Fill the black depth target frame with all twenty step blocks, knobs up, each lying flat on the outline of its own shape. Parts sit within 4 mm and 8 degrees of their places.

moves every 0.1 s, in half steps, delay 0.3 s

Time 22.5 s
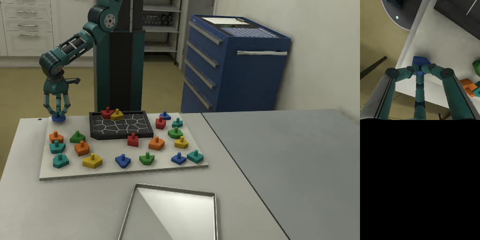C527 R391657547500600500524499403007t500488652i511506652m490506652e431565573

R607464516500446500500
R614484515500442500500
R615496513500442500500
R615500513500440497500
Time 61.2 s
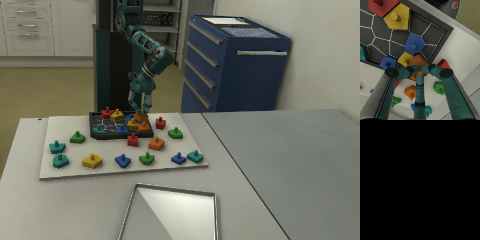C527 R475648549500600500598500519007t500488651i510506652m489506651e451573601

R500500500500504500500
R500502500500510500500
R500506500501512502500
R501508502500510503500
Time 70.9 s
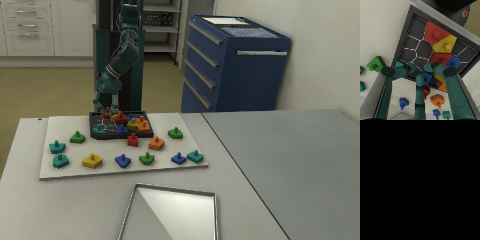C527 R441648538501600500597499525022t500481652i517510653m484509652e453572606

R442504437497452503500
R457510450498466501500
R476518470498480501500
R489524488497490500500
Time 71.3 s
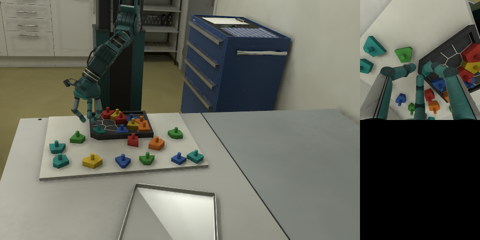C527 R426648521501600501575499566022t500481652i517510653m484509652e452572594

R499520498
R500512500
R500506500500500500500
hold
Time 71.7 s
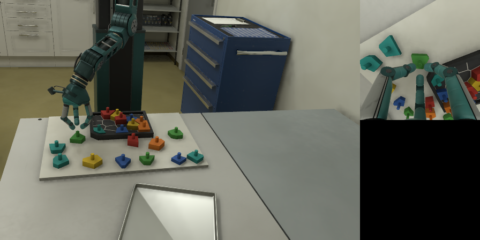C527 R419652514500600500562500578022t500481652i517510653m484509652e449572587

hold
hold
R502508499
R502516499
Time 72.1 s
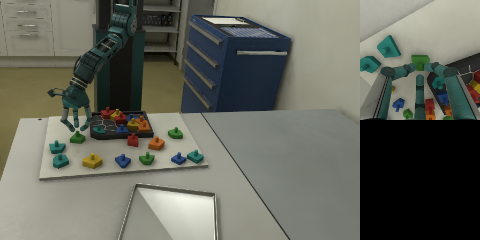C527 R419653513500600500562500578022t500481652i517510653m484509652e449571586

R502520499
R500520500t500502500i497498500m502499500
R500516500t500505500i495497500m504498500
R500510500
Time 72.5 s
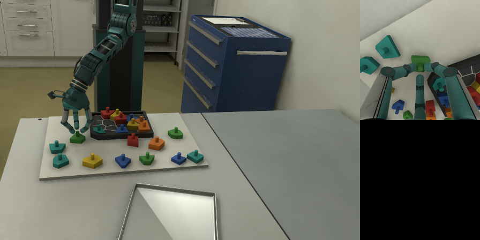C527 R419656513500600500562500578022t500481652i517510653m484509652e449571585

Rt500505500i495497500m504498500
Rt500504500m504498500
Rt500503499i495497497m504498498
Rt500506496i490494493m509495494
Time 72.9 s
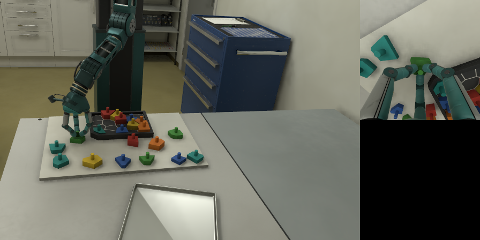C527 R419659513500600500562500578013t500485652i513507653m487508652e448571583

Rt500509494i486492491m512493492
Rt500509495i488493492
R500492500i488493493
R503478503
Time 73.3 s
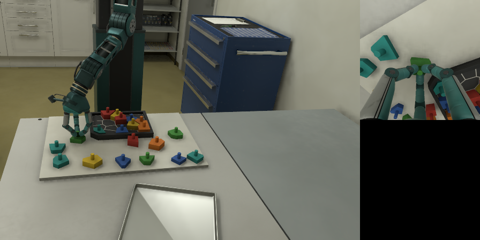C527 R419659513500600500562500578009t500487652i510506652m489506651e448571583

R511458509500508500500
R523442517500518500500
R543444534500534500500
R562456550500550500500t500510495i486492491m513492492
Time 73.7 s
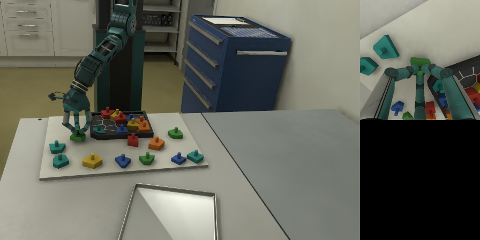C527 R420655514500600500563500578008t500488651i510506652m489506651e449571585

R578476562503564500500t500512494i484491490m515491491
R588492567502572499500i483490489m516491490
R589498568500574500500
R586502568502572499500
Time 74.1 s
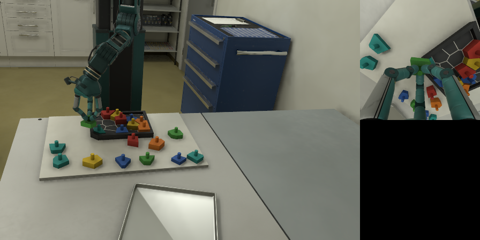C527 R431644522500600499583500556008t500488651i510506652m489506651e453573595

R574506560502560499500
R559510547503548500500
R536516529504530499500
R516522512503514497500
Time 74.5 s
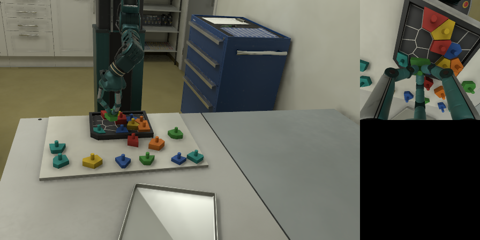C527 R450644537500600498600500505007t500488651i510506651m490506651e453573602

R505520503502506499500t500510495i486492492m513492492
R503512500502502499500t500508496i489493494m510494494
R501506502
hold
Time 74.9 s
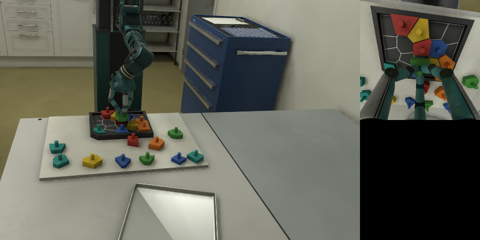C527 R456648543499600499599500486007t500488651i510506651m490506651e453573601

R500500500i489493493
hold
hold
R500506500503492500500
R501510502503486500500
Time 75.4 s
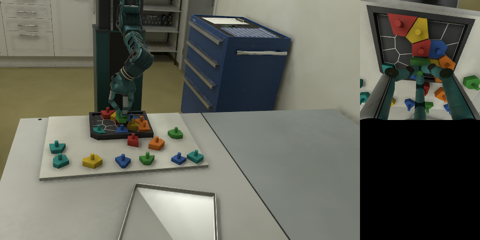C527 R456649543500600500599500486008t500488651i510506652m489506651e453573600

R501512502501490502500
R500512500
R502512499
R500514500
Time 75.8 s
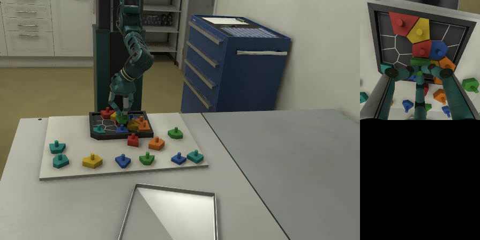C527 R456650543500600501600500491008t500488651i510506652m489506651e453573600

R500514500
R500514500
R501514502
R501514502t500506497i492494495m508495496
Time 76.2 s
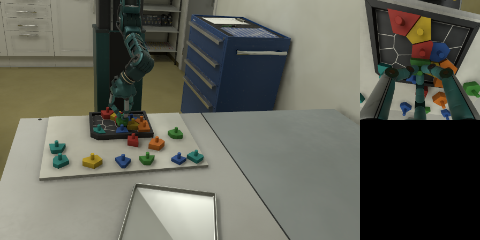C527 R457653543499600501600501493008t500488651i510506652m489506651e453573599

R500512500t500502499i497498499m503498499
R500506500t500499500i501500500m499500500
Rt500499500m499501500
Rt500498500i501501500m498501500
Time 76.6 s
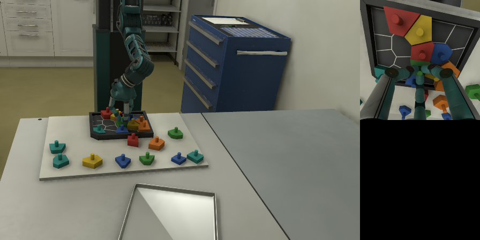C527 R457656543499600502600501493008t500488651i510506652m489506651e454573598

R500502500i501501500
hold
R500498500
R500492500499500498500t500499500i502501500m499501500
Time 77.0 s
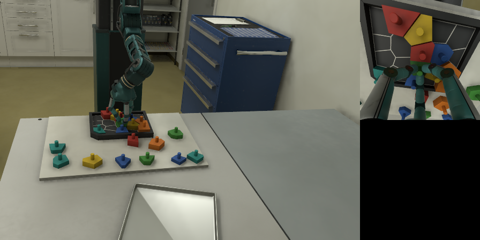C527 R457657543499600501600501493012t500485652i512507652m487507652e454573597

R500484500496500498500t500497500i504502500m497502500
R503470495t500496501m497502501
R510460484500502500500
R521468460
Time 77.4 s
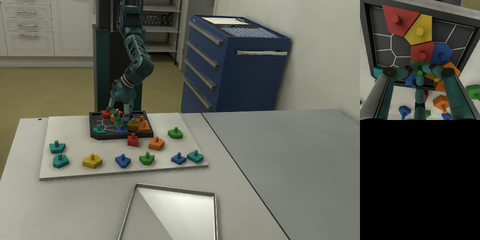C527 R457656543500600501600500493015t500484651i513508652m487508652e454573598

R533484437500504500500
R542494421500506500500
R548500413500508500500
R544502422500506500500
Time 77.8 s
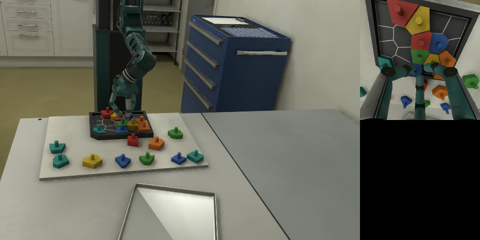C527 R460649537500600500600500491021t500481652i516509652m484509652e454573596

R532504440500504500500
R519508464
R508512485
R502510496
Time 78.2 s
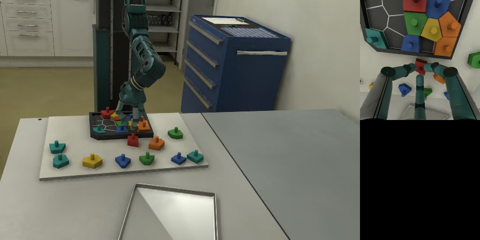C527 R469649520500600500599500487021t500481652i516509652m484509652e462569577

R500506497
R500504500
hold
hold
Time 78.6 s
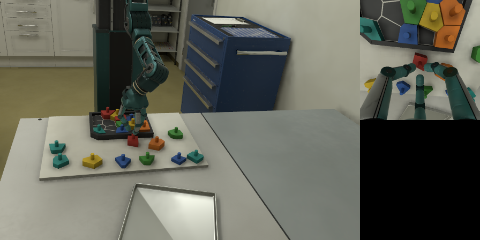C527 R471651516500600500599500486021t500481652i516509652m484509652e466566569

hold
R498508501
R497518500
R499522498
R500520497t500503500i498499500m502499500
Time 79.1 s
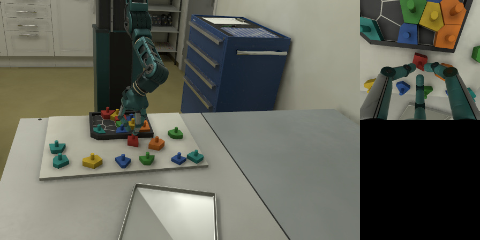C527 R471652516500600500599500486021t500481652i516509652m484509652e466566569

R502514499t500505500i496498500m504497500
R500508500t500505500
R500504500t500505500i496498500m505497500
Rt500504500i496498500
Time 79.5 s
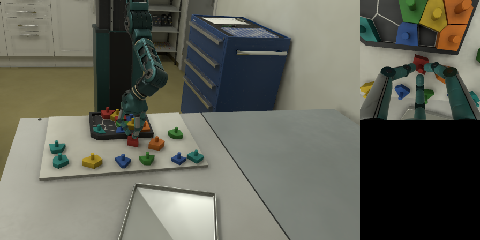C527 R471656516500600500599500486021t500481652i516509652m484509653e467565566

Rt500503499i496498498m504498498
Rt500506496i491495494m509495494
Rt500510494i487493492m513493492
R500498500500502500500
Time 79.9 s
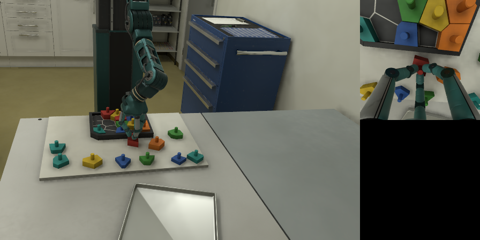C527 R471657516500600500599500486011t500487653i513507653m489507653e467565565

R500490500500504500500m512493493
R500480500502510499500m511494493
R502462496503526500500
R502450493504544502500
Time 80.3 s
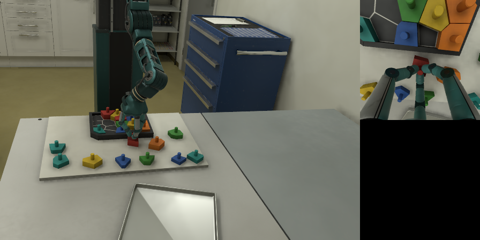C527 R471657516500600500599500485008t500488652i511507651m490506652e467565565

R502460490504562502500i488493493m512493493
R503476492504574502500t500511494i486492491m514492491
R503490495504580505500t500512493i484491490m515491490
R500496497504582505500t500513493i483490490m516491490
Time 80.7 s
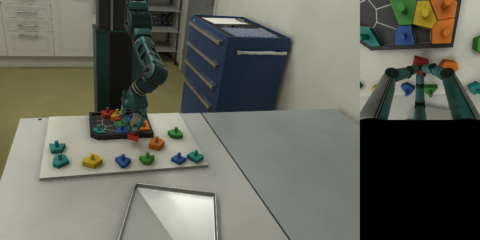C527 R471650515500600501594501466008t500488652i511507651m490506651e466564564

R500498503503582503500
R498500507500582503500
R498500510500582503500
R496498514498582501500
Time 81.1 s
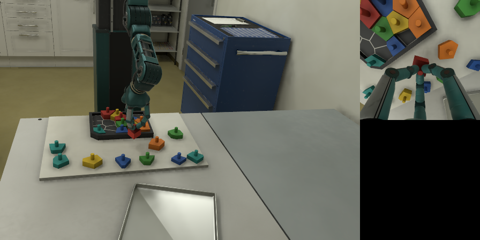C527 R472647514499600504559504419007t500489651i511506651m490506651e466559554

R496498517497582503500
R496500522497582503500
R495502525497582503500
R494502529497582500500
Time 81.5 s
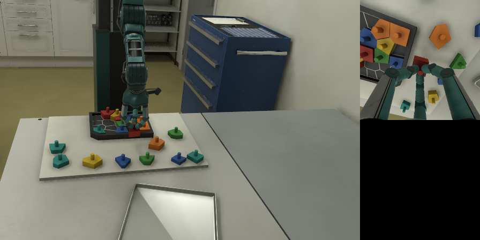C527 R472646516499600504500504400007t500489651i511506651m490506651e461560554

R494500532497582500500
R493500535497582500500
R493500538497582500500
R493500541497578500500
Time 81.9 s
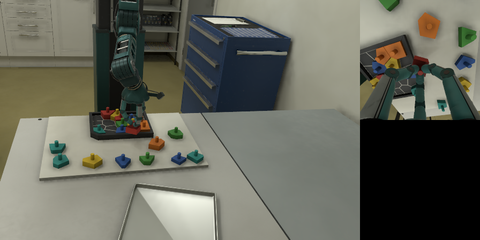C527 R471647521500600502442502419007t500489651i511506651m490506651e456567568

R492502536498564501500
R494502529498550501500
R496504517498532501500
R499506508500514500500
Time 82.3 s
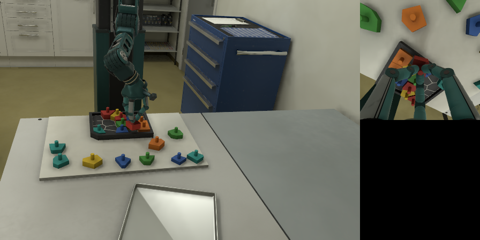C527 R469646529501600501405501467007t500489651i511506651m490506651e453572587

R500506503500504500500
hold
hold
R500500500
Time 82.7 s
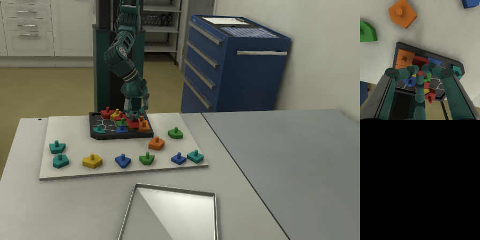C527 R468647534500600500400500493007t500489651i511506651m490506651e453573596

hold
R500500500
Ri483490489
R500504500499502498500
R500506500497504500500
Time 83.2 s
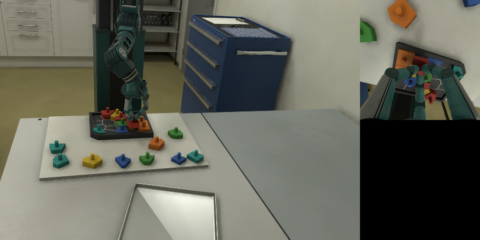C527 R468648534500600500400500493007t500489651i511506651m490506651e453573596

R500508500
R500510500
R502512499
R502514499
R500514500
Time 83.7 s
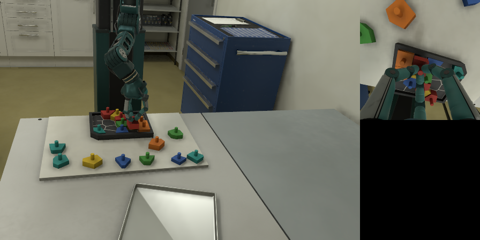C527 R468649534500600499400500495007t500489651i511506651m490506651e453573597

R498514501
R501514502500502500500
R501512502t500510495i487492492m512493493
R500508500t500503499i495497498m504498498
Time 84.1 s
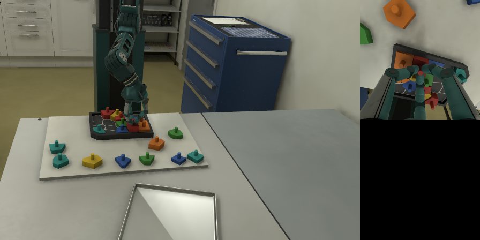C527 R468652534500600499400500495007t500489651i511506651m490506651e453573596

R500506500t500499500i501500500m499500500
Rt500499500i501501500
R500500500t500498499i501501499m499501499
Ri502501500m499501500
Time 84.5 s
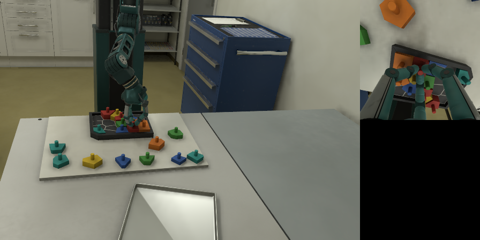C527 R469655534500600499400500496008t500488652i511506652m490506651e453573595

Rt500498500i501501500m499501500
R500498500t500499500
R500492500
R502482499503500500500t500499500i501501500m498501500
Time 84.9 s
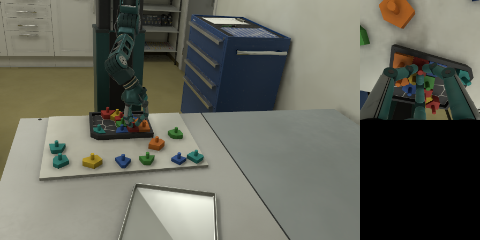C527 R469655534500600499400500496012t500486651i513508652m488507651e453573595

R510460494t500497500i502501500m497502500
R524442487500502500500t500497501
R547434475500504500500t500497501i502501501m497501501
R568432462500504500500
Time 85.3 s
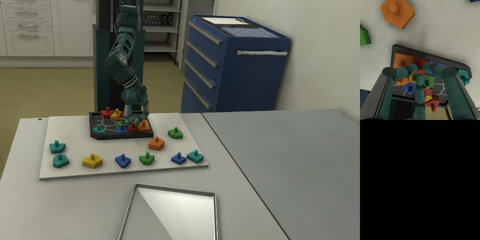C527 R469653534500600499400500496014t500485651i514508652m487507652e453573595

R585436452502504499500
R594448447502506499500
R600468444500506500500
R600486444499506498500
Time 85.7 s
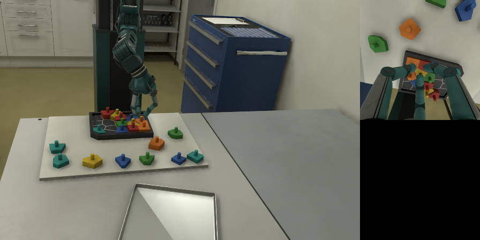C527 R478639528500600499400500498021t500481652i516509652m484509652e454572593

R599494446500506497500
R599498446500506497500
R596500445499506498500
R593500448499506498500
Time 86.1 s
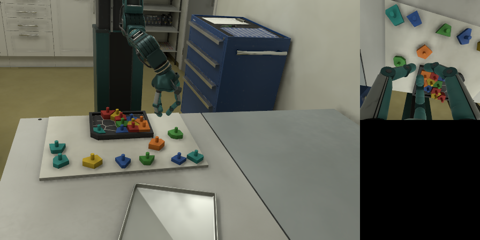C527 R500631517499600500400499502021t500481652i516509653m484509652e460570579

R580500454499506498500
R560500466
R537500478499502498500
R516500488
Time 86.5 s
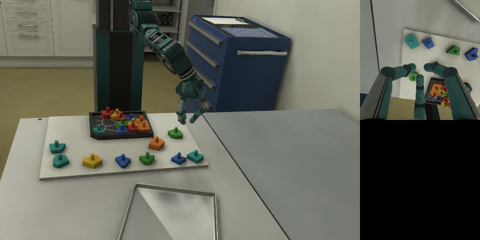C527 R521631505500600501400500507021t500481652i516509653m484509652e473562563

R505500496
hold
hold
hold
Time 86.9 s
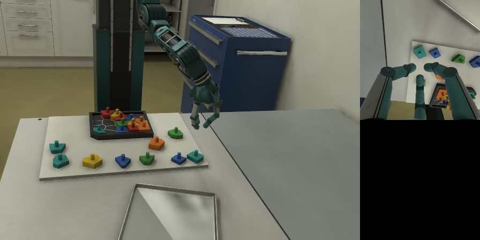C527 R531631500500600500400500509021t500481652i516509653m484509652e480556555

hold
R500504500
R500516500e500516500
R500530500e498536501
R498544501e498546501
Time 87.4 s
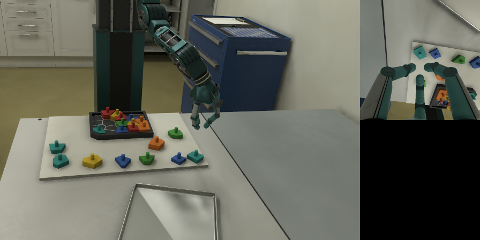C527 R531631500500600500400500509021t500481652i516509653m484509652e480556555

R499552498e502540499
R500550500e503538497
R500542500e502538499
R500540500e500540500
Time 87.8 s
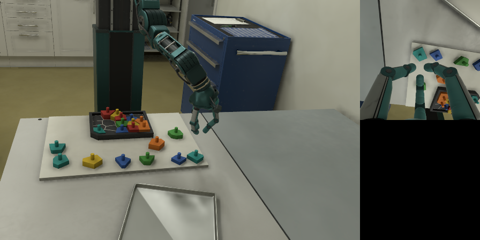C527 R531637500500600500400500509021t500481652i516509653m484509652e480562556

R500540500e500542500
R500538500e498544501
R500526500e497544505
R500512500e498526504
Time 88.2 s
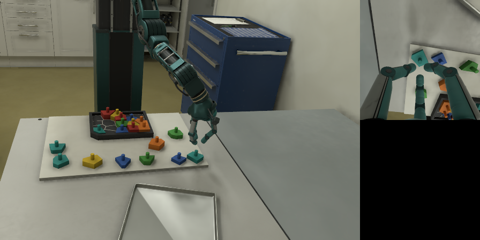C527 R531648500500600500400500509021t500481652i516509653m484509652e480571555

R500502500
hold
hold
hold
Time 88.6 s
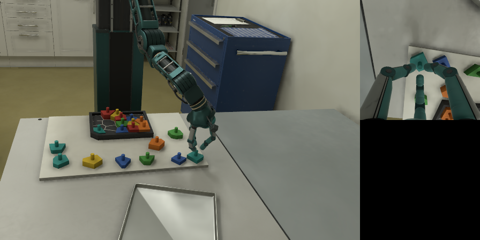C527 R531654500500600500400500509021t500481652i516509653m484509652e479579556

R500510500
R500518500
R498522501
R500520500t500502500i497498500m502499500
